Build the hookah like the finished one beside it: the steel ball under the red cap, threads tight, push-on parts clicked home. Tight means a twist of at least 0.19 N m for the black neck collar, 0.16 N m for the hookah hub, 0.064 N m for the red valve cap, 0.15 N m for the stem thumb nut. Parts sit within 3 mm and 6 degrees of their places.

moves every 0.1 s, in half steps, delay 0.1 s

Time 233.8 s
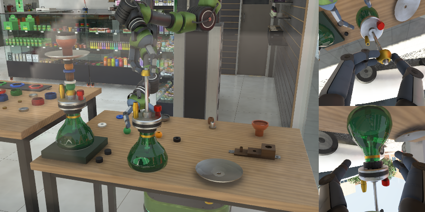C519 R487614538521546414597500523100t500441646i512559646m488557646e488543664 L486567526498594467577480439030t500554647i512508633m488506636e546524603

L504586504494500506500
L504588502494500506500
L502586502494500504500
L502582502
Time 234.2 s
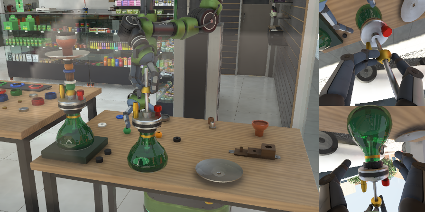C519 R487614538521547414597500523100t500441646i512559646m488557646e488543664 L486582526495593464578481440030t500554647i512507633m488506636e547525605

L502570502
L502556502
L502538502
L502522502
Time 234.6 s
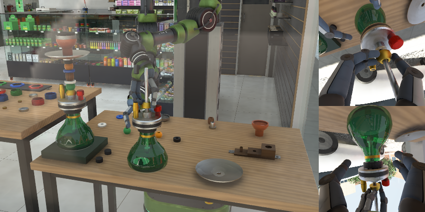C519 R487614538521547414597500523100t500441646i512559646m488557646e488543664 L486594526495593463578481440030t500554647i512507633m488506636e545524604

hold
hold
hold
Lt500503500i500503498
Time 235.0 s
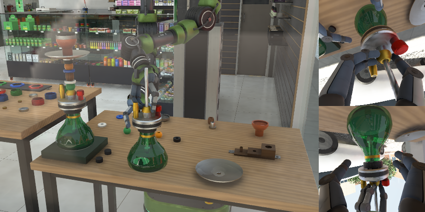C519 R487614538521546414597500523100t500441646i512559646m488557646e488543664 L486595526494593463578481440030t500554647i512508632m488506636e545523603

Li500504498
Lt500503500
Lt500503500i500504498
Lt500502500i500503498
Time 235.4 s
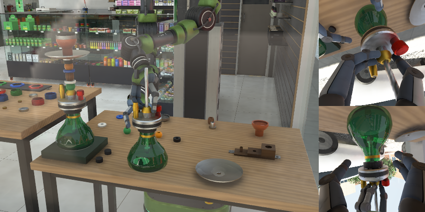C519 R487614538521546414597500523100t500441646i512559646m488557646e488543664 L486596526494593463578481440033t500558647i512510631m488506636e545523603

Lt500501500
Lt500499500i500501498
Li500500499
Li500499500
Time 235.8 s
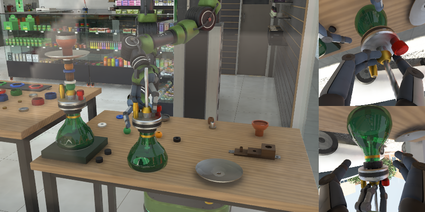C519 R487614538521546414597500523100t500441646i512559646m488557646e488543664 L486596526494593463578481440033t500558647i512510630m488506636e545523603

Li500498501
hold
Li500499502
Lt500502500i500500501
Lt500503499
R500500508502500502500t500507499i500490500m500491500 L502496502t500503499i500501499
R496504516506502502500t500511499i500487500m500487500 L502490502t500503499
R489508534510506502500t500511499i500487500m500487500 L504480506
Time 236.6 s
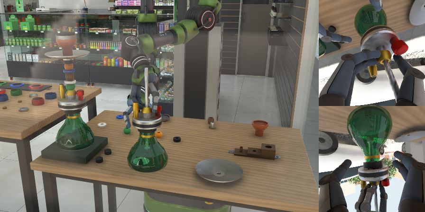C519 R487615539520548415597500523087t500447645i512552646m488551646e488543664 L486595526494593463578481440036t500561646i512509632m488506636e545523603

R481514554518512502500t500513500i500488500m500489500 L506468510
R474522577524516504500t500512500i500491500m500491500 L514456518
R468528595532518503500t500503500i500497500m500497500 L525446530
R462530605534520503500t500510500i500492500m500492500 L541444541500500502500
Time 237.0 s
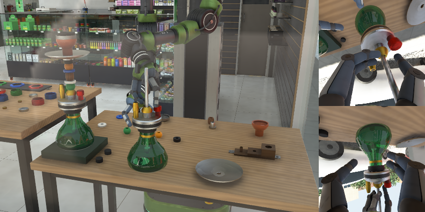C519 R482619553512561421599499514064t500459645i512541646m488540646e487543673 L489588529494593463578481440037t500562646i512509631m488506636e549527607

R460532609536522501500t500500501i500499500m500499500 L559452553498500504500
R460532609538522501500 L577468558496502510500
R460532609538522499500m500502500 L595488556494504514500
R460532609538522497500 L607506550492506520500
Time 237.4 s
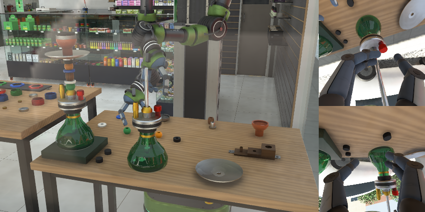C519 R475624569503575433600497502061t500460646i512539646m488538646e487542683 L499583537489592461578484440037t500562646i512509631m488506636e564536616

R458534611538524497500 L615520542488510524500
R460532605536522495500 L617526538489514526500
R464530595532520495500 L613528534489520526500
R472524577526516495500 L609524530488526524500
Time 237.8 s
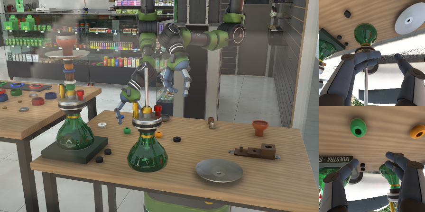C519 R467631589498588452599495487062t500460646i512539646m488539646e488540689 L520587544471586457574492433037t500562646i512509631m488506636e588543631

R479516554520512496500 L603522526490532524500
R487510532 L596518522492534522500
R494504518506504500500 L588514518494532520500
R496502508 L572510515496526516500
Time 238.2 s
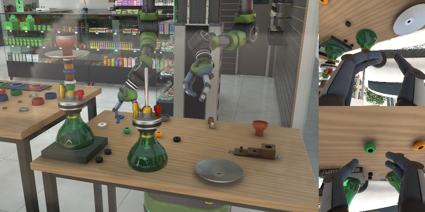C519 R465633595498591458598495483062t500460646i512539646m488539646e489540690 L534590547454580461562498422037t500562646i512509631m488506636e605541648

R498500504 L552506509498518512500
L532502505498510508500
hold
hold
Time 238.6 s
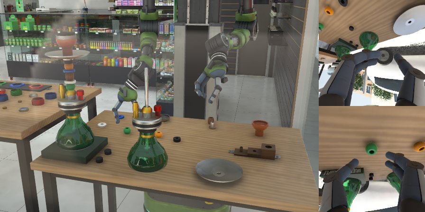C519 R465633595497591459598495482062t500460646i512539646m488539646e489540691 L541591548446577465555500417037t500562646i512509631m488506636e606540656

L502500500
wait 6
R500500500 L498500500
hold
hold
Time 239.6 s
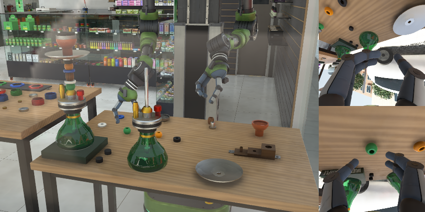C519 R465633595497591459598495482062t500460646i512539646m488539646e489540690 L541591548447577464555500417037t500562646i512509631m488506636e606540656

hold
R500508502t500504499i500496500m500496500
R502516500502500498500t500505499i500495500m500495500
R502530500
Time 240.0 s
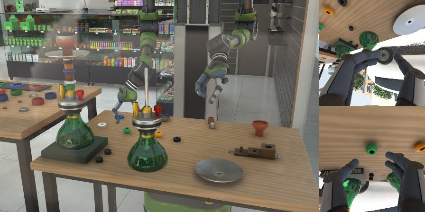C519 R465635595497591459598495482055t500463645i512536646m488536646e489540690 L541591548447577464555500417037t500562646i512509631m488506636e606540656

R502540498t500505500i500495500m500495500
R500544500t500505500i500495500m500495500
R502538500t500505500m500495500
R500526502t500505500i500496500m500495500
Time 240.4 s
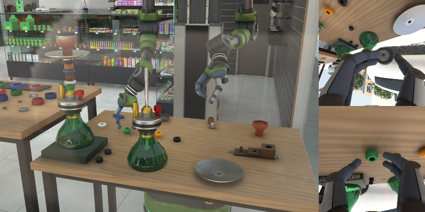C519 R465642595498591459598495482045t500469645i512531646m488531646e489541686 L541591548447577464555500417037t500562646i512509631m488506636e606540656

R500516500t500505500i500495500m500495500
Rt500505500m500495500 L500498502
Rt500504500i500496500m500495500
Rt500504500i500496500m500495500
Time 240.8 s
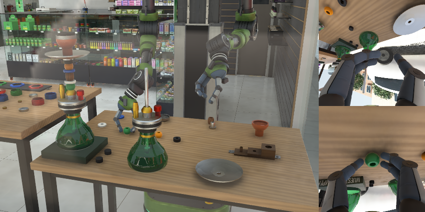C519 R465643594498591459598495482036t500474645i512527646m488526646e489541684 L541591548447577464555500417037t500562646i512509631m488506636e606540656

Rt500504500i500496500m500495500
Rt500504500i500496500m500495500
Rt500504500i500496500m500495500
Rt500499500i500496500m500501500
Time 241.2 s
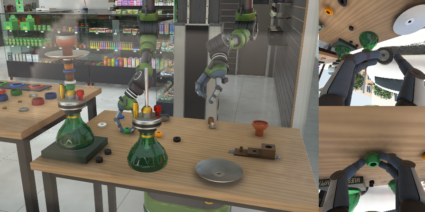C519 R465643594498591459598495482028t500477646i512523646m488521647e489541684 L541591548447577464555500417037t500562646i512509631m488506636e606540656

Rt500501500i500500501m500499500
R502496502t500504499i500498500m500497499
R500492502t500508498i500497499m500494499
R502480498t500506498m500495498
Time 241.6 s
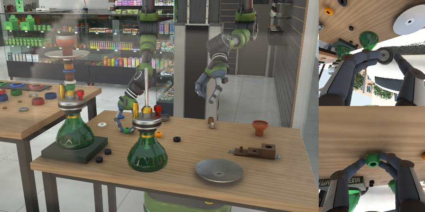C519 R465643595498591459598495482027t500478645i512523647m488521647e489541685 L541591548447577464555500417037t500562646i512509631m488506636e606540656

R504462490i500496499m500495499
R510438476t500505499i500495499
R513416460500502500500m500495499
R519400446
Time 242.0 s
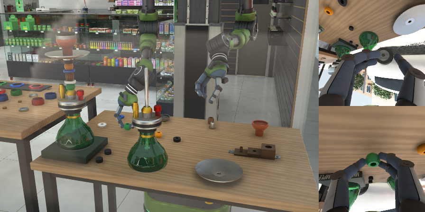C519 R466632590497591459598495482027t500478645i512522647m488521647e488541686 L541591548447577464555500417037t500562646i512509631m488506636e606540656

R525390433500502500500t500506498
R528386425500502500500
R530384419500502500500
R528384419500504500500t500506498i500495498m500494498
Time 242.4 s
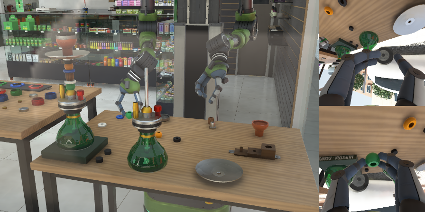C519 R471613577497591460598495480026t500478645i512522647m488521647e487542682 L541591548447577464555500417037t500562646i512509631m488506636e606540656

R528384419
R528384421
R528384421500502500500
R530384421
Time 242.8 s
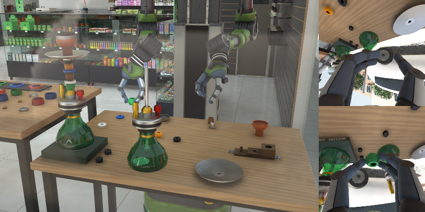C519 R475595565496591460598495479026t500478645i512522646m488520647e487543670 L541591548447577464555500417037t500562646i512509631m488506636e606540656

R530384421500504500500
R528382421
R528382421500504500500
R528382421t500507498
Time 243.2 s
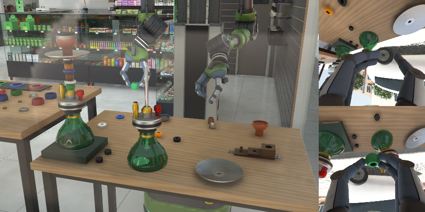C519 R481573550495591460597495477026t500478645i512522646m488520647e489542654 L541591548447577464555500417037t500562646i512509631m488506636e606540656

R528384421
R530390419500502500500i500494498
R532398413500504500500
R534416411
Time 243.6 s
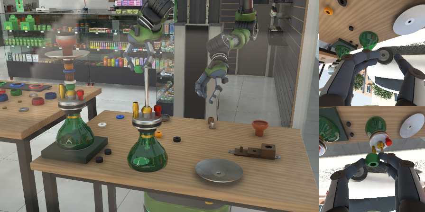C519 R486555535494592460597495475026t500478645i512522646m488520647e493537634 L541591548447577464555500417037t500562646i512509631m488506636e606540656

R534436411
R528460425500502500500
R523476446
R513488468498502500500
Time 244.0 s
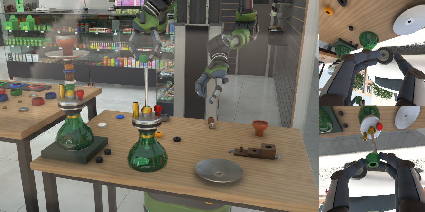C519 R491548523494592461596495474026t500478645i512522646m488520647e496530620 L541591548447577465555500417037t500562646i512509631m488506636e606540656

R508494484
R502498494
R500498498
hold
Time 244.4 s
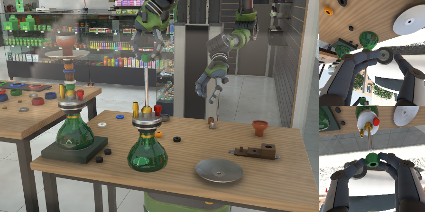C519 R491548521493591460596495474026t500478645i512522646m488520647e497528618 L541591548446577464555500417037t500562646i512509631m488506636e606540656

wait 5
R498498504
hold
hold
hold
R500504504
R498512504500500498500
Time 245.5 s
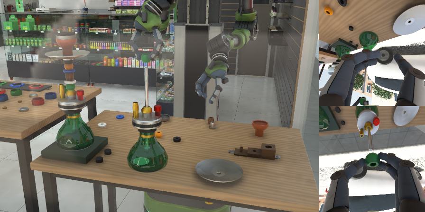C519 R491548521494591460596495474026t500478645i512522646m488520647e497528618 L541591548446577465555500417037t500562646i512509631m488506636e606540656

R498522504
R496530504
R498540504
R498550502
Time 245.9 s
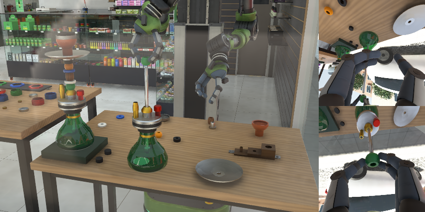C519 R491553521494591460596494474026t500478645i512522646m488520647e496529619 L541591548446577464555500417037t500562646i512509631m488506636e606540656

R500564502
R500576502
R500586504
R500592504
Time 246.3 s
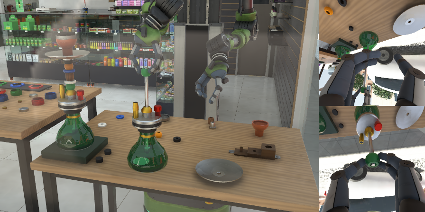C519 R491565521494591460596495474026t500478645i512522646m488520646e496531622 L541591548446577464555500417037t500562646i512509631m488506636e606540656

R500594504
R500590502
R500578502
R500564502
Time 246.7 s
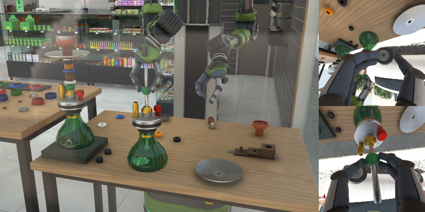C519 R491581521494591460596495474026t500478645i512522646m488520646e495532624 L541591548447577464555500417037t500562646i512509631m488506636e606540656

R500544502
R500526502
hold
hold
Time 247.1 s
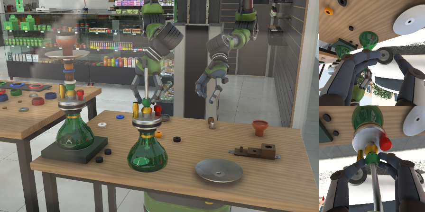C519 R491587521494591460596494474026t500478645i512522646m488520646e495532624 L541591548446577464555500417037t500562646i512509631m488506636e606540656

hold
Rt500506499i500496499m500495499
R498498504500498500500t500502500i500499500m500498500
R500492504t500499500i500501500m500501500
R500486506500500500500t500498500i500502500m500502500
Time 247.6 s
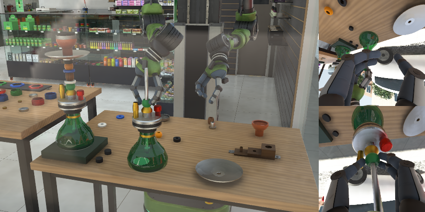C519 R491587521495591460596494474028t500477646i512523646m488521647e495532624 L541591548446577465555500417037t500562646i512509631m488506636e606540656

R502472514t500497500i500503500m500503500
R507462526t500496500i500504500m500504500
R511452546t500495500i500505500m500507500
R511452566t500496500
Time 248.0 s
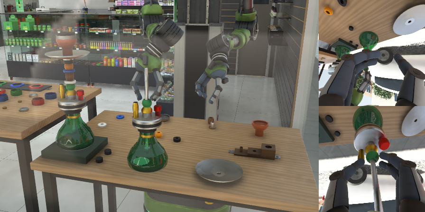C519 R492581525494591460596494474036t500473646i512527646m488525647e495534627 L541591548446577465555500417037t500562646i512509631m488506636e606540656

R504470586502502500500t500497500
R494492596504504502500
R474524601508506504500
R456548599510508504500
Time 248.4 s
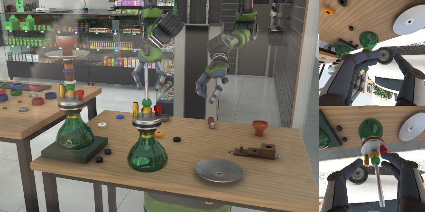C519 R490580542492592462596496472042t500470646i512529646m488529647e494539640 L541591548446577464555500417037t500562646i512509631m488506636e606540656

R442566597512510504500
R436572597512510506500
R434576597512508506500
R434578597512508506500
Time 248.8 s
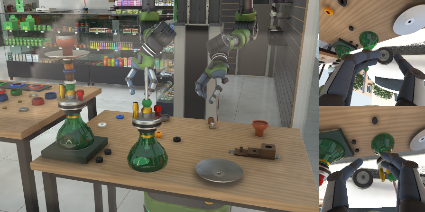C519 R480593558488595470594501466042t500470646i512529646m488529647e490542653 L541591548446577465555500417037t500562646i512509631m488506636e606540656

R434578597512508506500
R434578597512510506500
R434578597512510506500
R434578597512510504500
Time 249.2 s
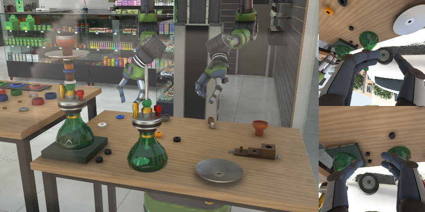C519 R470604573484596476592506462042t500470646i512529646m488529647e488543665 L541591548446577464555500417037t500562646i512509631m488506636e606540656

R434580597512508504500
R434578597512508506500
R434578597512508506500
R434578597512508506500
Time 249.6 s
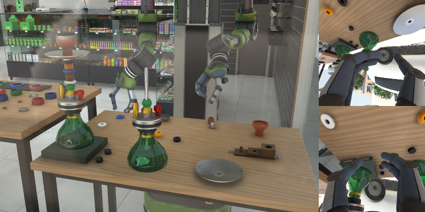C519 R458618589481597484590511458042t500470646i512529646m488529647e488543674 L541591548447577465555500417037t500562646i512509631m488506636e606540656

R434578597514508506500
R436576595514508506500
R440570587512508504500
R448562577510506504500
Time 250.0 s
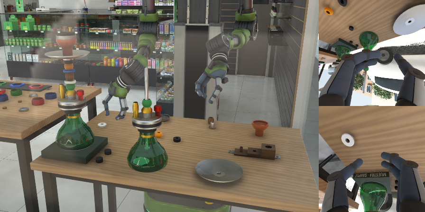C519 R446633607478597493588517455042t500470646i512529646m488529647e490542678 L541591548447577464555500417037t500562646i512509631m488506636e606540656

R461546559
R475530541504504504500
R486516522502502502500
R494508510
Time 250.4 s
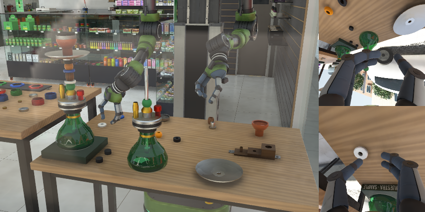C519 R441638613477597496587519454042t500470646i512529646m488529647e491542678 L541591548447577464555500417037t500562646i512509631m488506636e606540656

R498502504
R500500502
R500500502
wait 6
R502500500
hold
hold
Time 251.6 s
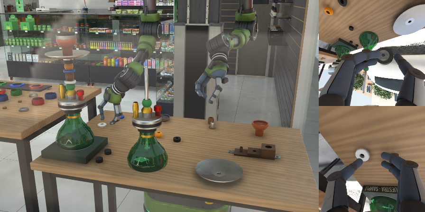C519 R441639614477597496587519454042t500470646i512529646m488529647e491542678 L541591548447577464555500417037t500562646i512509631m488506636e606540656

R500498500
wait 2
Rt500478500i500484501m500483500
Rt500466500i500473491m500473491
Rt500468500i500473490m500473490
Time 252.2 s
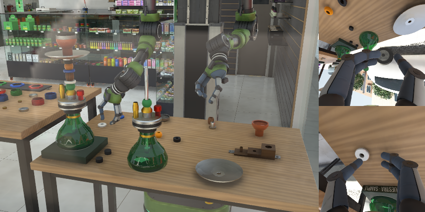C519 R441638614477597496587519454047t500453647i512517646m488517646e491542678 L541591548447577464555500417037t500562646i512509631m488506636e606540656

Rt500480499i500475488m500476489
Ri500485492m500486493
hold
hold
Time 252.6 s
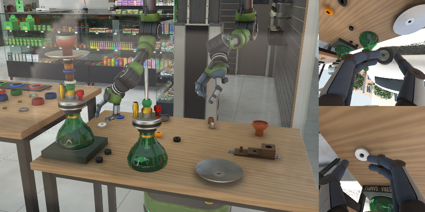C519 R441638614477597496587519454044t500434646i512494635m488495636e491542678 L541591548447577464555500417037t500562646i512509631m488506636e606540656

hold
hold
R500506502
R500516502
R500530502502500502500
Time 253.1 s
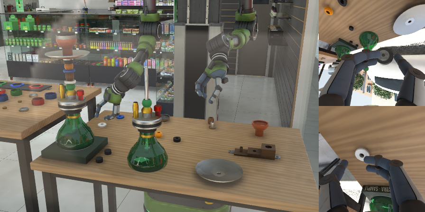C519 R441639614477597496587519454042t500434646i512492633m488493634e491542677 L541591548447577464555500417037t500562646i512509631m488506636e606540656

R498538502
R498540500
R498534502
R500524500
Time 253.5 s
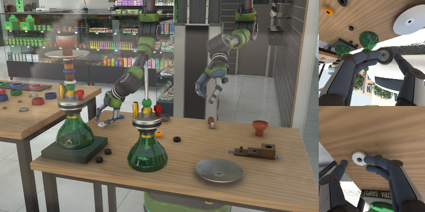C519 R441646614476597497587520454042t500434646i512492633m488493634e489543673 L541591548447577464555500417037t500562646i512509631m488506636e606540656

R500514500
hold
hold
hold
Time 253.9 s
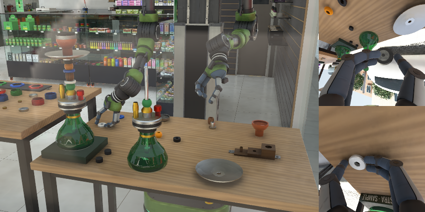C519 R441648614476597497587520454042t500434646i512492633m488493634e489543671 L541591548447577464555500417037t500562646i512509631m488506636e606540656

Rt500502500
Rt500505501
hold
Rt500504501
Rt500504500
R502500502
